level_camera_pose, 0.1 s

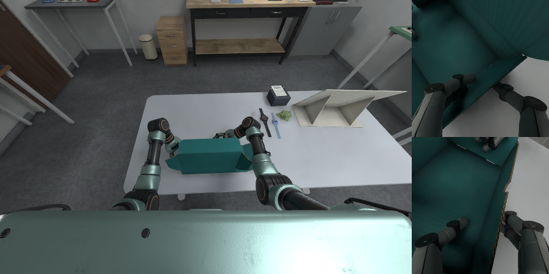R 70 714 398, -65 76 -6, -41 -28 87, 43, tips 0 -30 145, 12 30 147, -12 31 147. L -119 696 309, 39 89 -25, -63 5 -77, 34, tips 0 29 143, 12 -15 142, -12 -31 146. Base. Head 0 57. Camera 741, 0 84 54, 100 0 0
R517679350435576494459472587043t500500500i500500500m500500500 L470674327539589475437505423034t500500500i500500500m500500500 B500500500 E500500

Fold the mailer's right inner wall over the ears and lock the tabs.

R517682349434575495460471587056t500486503i500496500m500501500 L471675328541588476441505419038t500499501i500489503m500498500
